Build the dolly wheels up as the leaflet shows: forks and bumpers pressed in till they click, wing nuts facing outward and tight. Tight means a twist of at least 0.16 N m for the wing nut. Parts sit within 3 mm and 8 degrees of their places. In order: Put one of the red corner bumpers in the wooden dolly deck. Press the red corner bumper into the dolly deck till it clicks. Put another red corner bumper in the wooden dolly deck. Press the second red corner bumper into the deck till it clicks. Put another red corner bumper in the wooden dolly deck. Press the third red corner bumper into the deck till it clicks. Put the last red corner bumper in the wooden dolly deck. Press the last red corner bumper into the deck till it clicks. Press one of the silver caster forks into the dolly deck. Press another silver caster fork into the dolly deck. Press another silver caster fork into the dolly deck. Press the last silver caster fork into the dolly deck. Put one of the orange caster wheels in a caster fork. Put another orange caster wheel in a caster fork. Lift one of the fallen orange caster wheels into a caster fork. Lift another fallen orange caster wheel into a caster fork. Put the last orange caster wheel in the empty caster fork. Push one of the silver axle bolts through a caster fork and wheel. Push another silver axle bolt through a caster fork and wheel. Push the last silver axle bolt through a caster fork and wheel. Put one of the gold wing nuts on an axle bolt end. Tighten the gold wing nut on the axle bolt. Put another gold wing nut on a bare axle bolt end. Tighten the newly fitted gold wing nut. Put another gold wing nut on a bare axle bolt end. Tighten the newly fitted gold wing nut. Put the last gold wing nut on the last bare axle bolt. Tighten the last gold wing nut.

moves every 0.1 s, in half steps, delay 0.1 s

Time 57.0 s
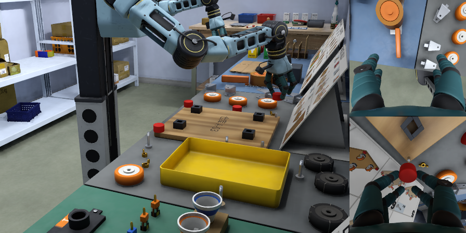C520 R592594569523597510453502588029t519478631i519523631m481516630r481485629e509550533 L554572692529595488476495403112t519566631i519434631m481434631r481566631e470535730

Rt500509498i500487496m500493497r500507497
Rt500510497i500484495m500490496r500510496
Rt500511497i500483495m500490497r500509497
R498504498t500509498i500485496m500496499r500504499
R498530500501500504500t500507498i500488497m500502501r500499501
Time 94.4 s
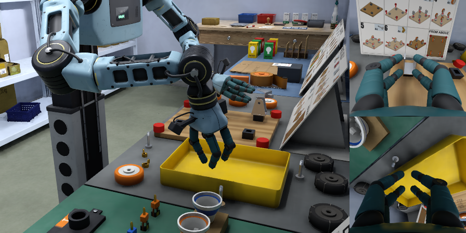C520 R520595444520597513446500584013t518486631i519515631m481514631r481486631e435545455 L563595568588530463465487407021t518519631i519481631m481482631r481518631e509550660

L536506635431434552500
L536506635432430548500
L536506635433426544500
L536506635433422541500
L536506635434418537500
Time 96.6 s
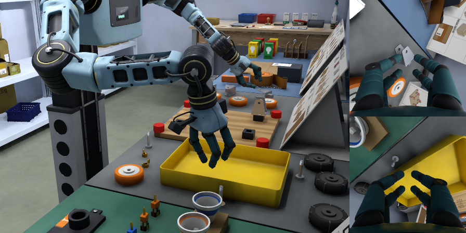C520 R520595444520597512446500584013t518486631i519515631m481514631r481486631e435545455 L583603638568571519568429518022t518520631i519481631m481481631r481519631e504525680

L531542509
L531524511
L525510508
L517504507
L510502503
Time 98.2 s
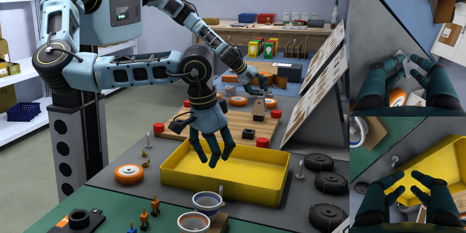C520 R520595444520597512446500584013t518486631i519515631m481514631r481486631e435545455 L591611641568571519568429518009t518512632i519487632m481487631r481513631e506533676

Lt500498499i500502499m500499500r500499500
Lt500486494i500521491m500516492r500483492
Lt500476487i500536478m500531480r500466479
Lt500470481i500543467m500541468r500458467
Li500539469m500537470
L494498499i500536471m500534472
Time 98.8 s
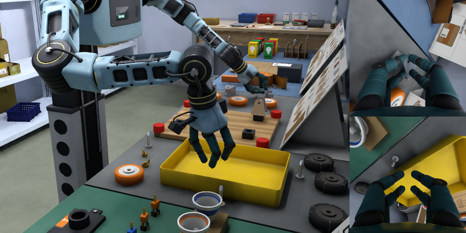C520 R520595444520597512446500584013t518486631i519515631m481514631r481486631e435545455 L591610641569570519567428518000t519508629i519493629m481494629r481510630e506533676

L494492499m500533473
L494478501
L496464501
L496448499t500476485m500534473
L498440500m500532475
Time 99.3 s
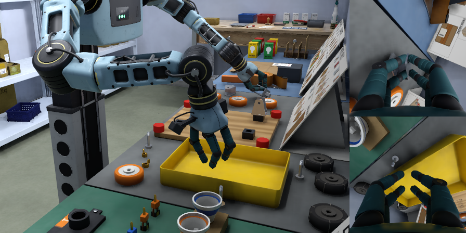C520 R521595444519597512446500584013t518486631i519515631m481514631r481486631e435545455 L591606641568570519568429518000t519507629i519495628m481496627r481509630e505529678

L498452500t500475484i500533474m500530477r500461467
L498470500
hold
hold
hold
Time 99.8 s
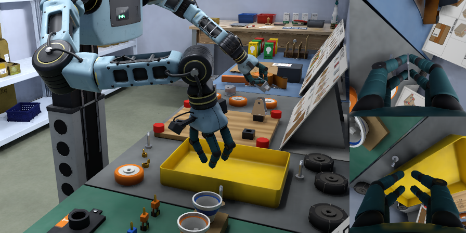C520 R521595444520597512446500584013t518486631i519515631m481514631r481486631e435545455 L591600641568571519568429518000t519507629i519495628m481497627r481509630e505525679

hold
L515478470t499475483m500529478r500460465
L532460436
L550440396
L554432369
L542434344
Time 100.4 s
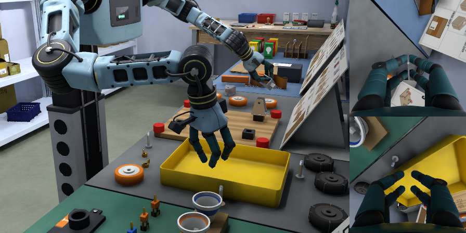C520 R520595444520597512446500584013t518486631i519515631m481514631r481486631e435545455 L596595631568571519568429518000t518507629i519495628m481496627r481509630e508530676

L521442331500502500500
L498456322509518497500
L481466319521538495500
L465478319535560493500i500533475m500529479
L456484320546576491500
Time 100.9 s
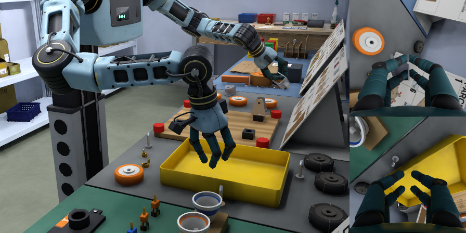C520 R521595444520597512446500584013t518486631i519515631m481514631r481486631e435545455 L599585598570569516569428507000t518507629i519495628m481496627r481509630e519543657

L448492322553584486500
L444496324557588482500
L437498327560586479500
L433500328562584475500m500529480r500460464
L429502329565580471500
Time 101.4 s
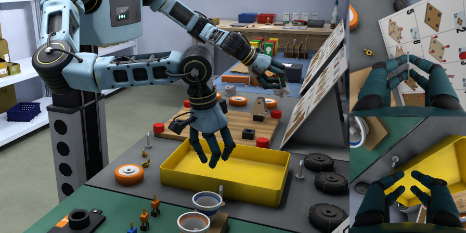C520 R520595444520597512446500584013t518486631i519515631m481514631r481486631e435545455 L588584560582558496545433440000t518507629i519495628m481496627r481509630e526547637

L422502333566578467500
L411504339568576464500
L397506349569574460500
L376510372569570456500
L360512398568566454500e496492417
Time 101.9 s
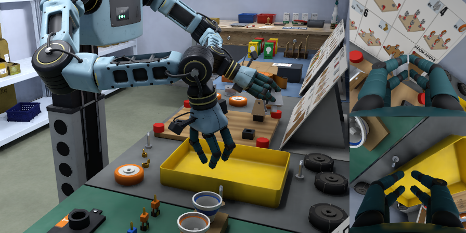C520 R520595444520597512446500584013t518486631i519515631m481514631r481486631e435545455 L574585531587544479497462408000t518507629i519495628m481496627r481508630e528548620

L367512429557554458500i500532476m500528481r500460463e503478428
L391512455544540466500e508466434
L433508478528524478500e509468453
Le506480473
hold
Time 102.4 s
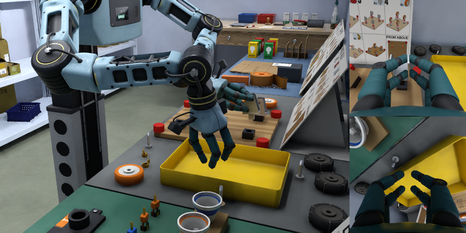C520 R520595444520597512446500584013t518486631i519515631m481514631r481486631e435545455 L552587518588532465463499407000t518507629i519495628m481496627r481508630e528543605

L496498501
Lr500460462
hold
hold
L502524502506502511500e505488495
L503548505513506520500e510476489
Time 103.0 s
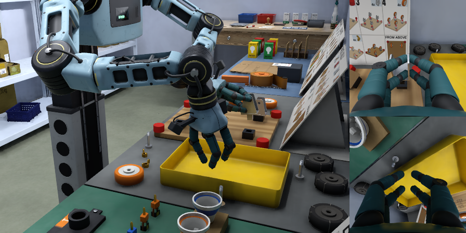C520 R520595444520597512446500584013t518486631i519515631m481514631r481486631e435545455 L551587518588532464462500407000t518507629i519495628m481496627r481508630e529543605

L505560505515506522500e511470483
L505556505512504516500t500474483m500527482r500459461e506480485
L501548504
L499540504503500505500
L497540504
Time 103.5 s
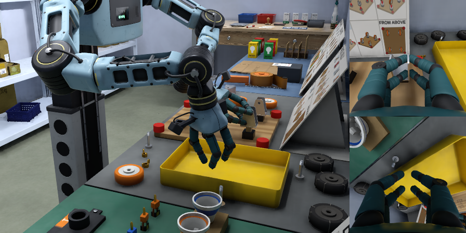C520 R520595444520597512446500584013t518486631i519515631m481514631r481486631e435545455 L552598518583544465460503408000t518507629i519495628m481496627r481508630e530539602

L497538504
L497530504
hold
hold
Lt500475483i500535471m500533473r500463469
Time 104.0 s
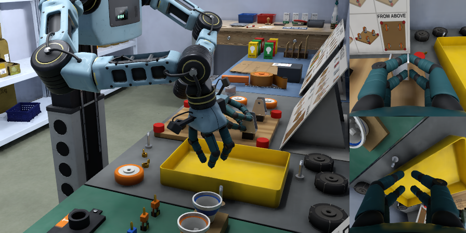C520 R520594444520597512446500584013t518486631i519515631m481514631r481486631e435545455 L552602518583543465460503408000t518507629i519495628m481496627r481508630e528542601

hold
hold
L495506503t500480488i500528480m500526482r500469479
L493498503t500493497i500510495m500509496r500488495
L493496503t500501500i500499500m500499500r500501500
L491496505t500503500i500497500m500497500r500503500
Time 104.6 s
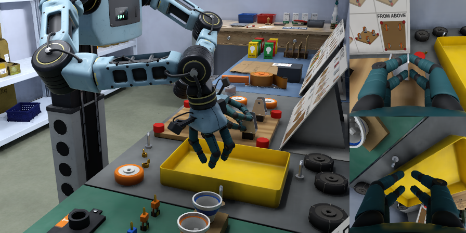C520 R520595444520597512446500584013t518486631i519515631m481514631r481486631e435546455 L552602518583544465460503408000t519507629i519495628m481496627r481509630e528541601

L478490511r500502499
L463482517
L454462521
L454446521
L467452515500500500500i500499500m500499500r500501500
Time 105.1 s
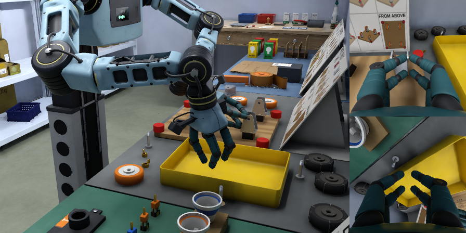C520 R520595444520597512446500584013t518486631i519515631m481514631r481486631e435545455 L548600520582545465460503409003t519510629i519491628m481493627r481511630e529541602

Lt500502501i500497501m500496502r500502501
Lt500503501i500495502m500494503r500503501
Lt500504501i500495502m500494503
Lt500503501i500496502r500502501
Lm500497502
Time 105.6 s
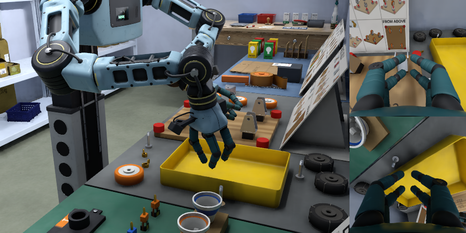C520 R520595444520597512446500584013t518486631i519515631m481514631r481486631e435545455 L544594522582545465460503409009t519513630i519488630m481488629r481513631e530539604

Lm500498501
Lr500501500
L499498504
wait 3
B499500501
B492497507
B480491519
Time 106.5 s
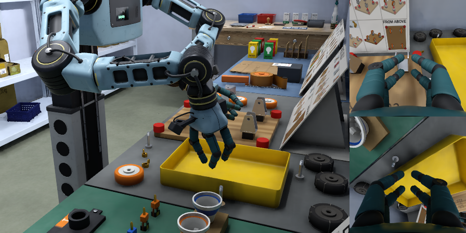C520 R521595444519597513446500584013t518486631i519515631m481514631r481486631e435545455 L544594522582545465460503408013t519515631i519486631m481485631r481515631e530539604

B466484533
B455478544
B447475550
L496498501 B445473553
B448475551
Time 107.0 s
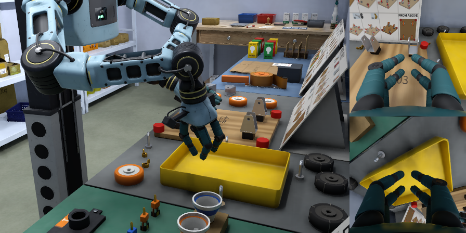C520 R514594455518597515435500576013t518486631i519514631m481514631r481486631e429545454 L527593536586545477473503404013t519515631i519486631m481485631r481515631e507539614

B455478544
B466484533
B480490520
hold
hold
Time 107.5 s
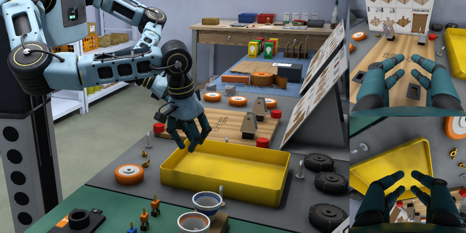C520 R508594464516597517426500567013t518486631i519515631m481514631r481486631e424546453 L511593546589544488485503401013t519515631i519486631m481485631r481515631e478539621

hold
hold
hold
hold
hold
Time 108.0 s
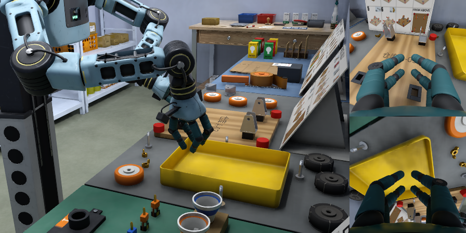C520 R509595464516597517426500567013t518486631i519515631m481514631r481486631e424545453 L512594546589545487484503401013t519515631i519486631m481485631r481515631e478539621

hold
hold
hold
hold
hold
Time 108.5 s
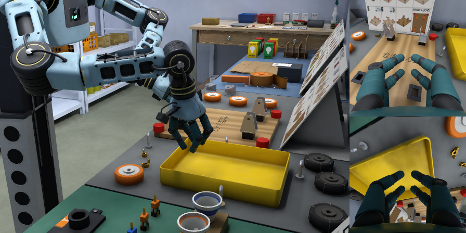C520 R509595464516597517426500567013t518486631i519514631m481514631r481486631e424545453 L512594546589545487485503401013t519515631i519486631m481485631r481515631e478539621

Le490520511
Le477542521
Le463562529
Le455568530
Le460556522
